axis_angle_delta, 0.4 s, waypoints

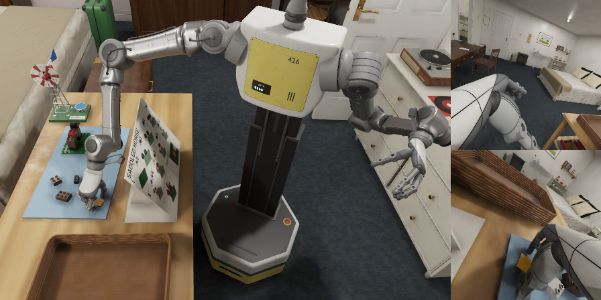R 545 -492 12, 0 0 -100, 99 14 0, 26, tips 15 21 122, 17 80 123, 7 47 80, -11 43 71. L 248 405 359, 50 -63 -59, -81 -59 -6, 104, tips 9 10 133, 25 -112 135, 6 -113 135, -11 -113 131. Camera 1012 177 1066, -65 -24 -72, -41 91 7

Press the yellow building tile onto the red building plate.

right position: -0.1 0.0 -0.2; rotation: -0.94 0.35 0.00 0.5; gripper: 1.8; thumb: 0.1 0.6 0.0; index: 0.1 -0.6 0.0; middle: 0.0 0.0 0.0; ring: 0.0 0.0 0.0
left position: 0.0 0.0 0.0; rotation: 0.40 -0.52 0.76 0.1; thumb: 0.0 0.0 0.0
